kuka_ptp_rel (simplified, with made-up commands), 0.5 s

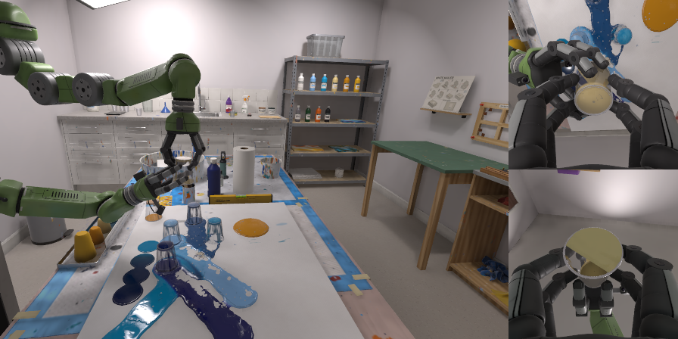R joints -22 -16 44 45 14 61 -144, 623 -92 302, 88 -9 47, 13 99 -6, 44, tips 18 -30 146, 18 30 146, -18 29 146, -18 -29 146. L joints -27 57 22 28 132 138 -32, 624 -92 322, -4 -6 -100, 99 -13 -3, 35, tips 19 26 147, 18 -25 146, -18 -23 146, -18 23 147. Torso joints 779. Base. Camera 703 -877 559, 16 94 -31, 99 -15 3

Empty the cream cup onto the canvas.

R: GRIP(29.5)
L: PTP_REL {A1 0.02, A2 -0.52, A3 0.61, A4 0.10, A5 -0.27, A6 0.38, A7 -0.28}
L: GRIP(20.0)
